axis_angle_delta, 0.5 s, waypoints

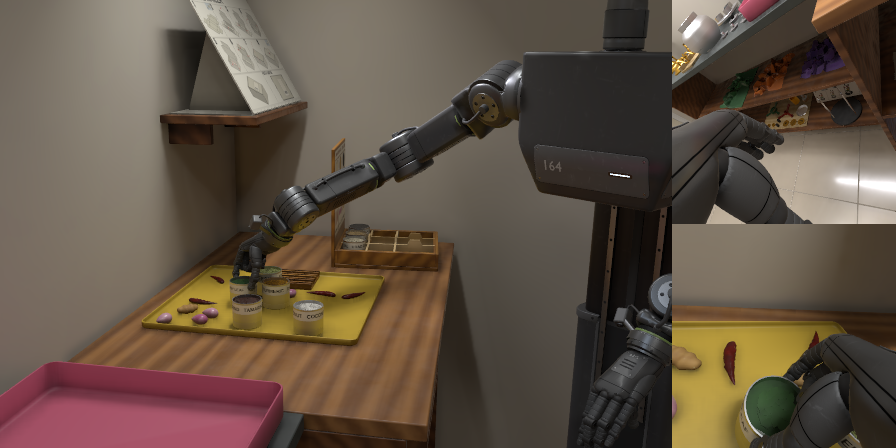R 376 -606 54, 34 -3 -94, -10 -100 0, 35, tips 12 6 105, 12 70 106, 5 37 61, -8 34 55, -18 33 50. L 268 149 3, 0 0 -100, -98 18 0, 81, tips 13 10 103, 18 -89 104, 3 -90 105, -11 -90 102, -24 -88 86. Base. Camera 1141 583 521, -63 -74 -24, -76 65 0

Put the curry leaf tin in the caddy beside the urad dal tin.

right position: -0.1 0.1 2.5; gripper: 2.0; thumb: 0.1 1.7 -0.1; index: 0.2 -1.6 -0.2; middle: 0.0 0.0 -0.5; ring: 0.0 0.0 -0.4; little: 0.1 0.0 -0.4
left position: 0.0 0.0 0.0; rotation: -1.00 0.05 0.00 0.1
base: 0.0 0.0 0.0
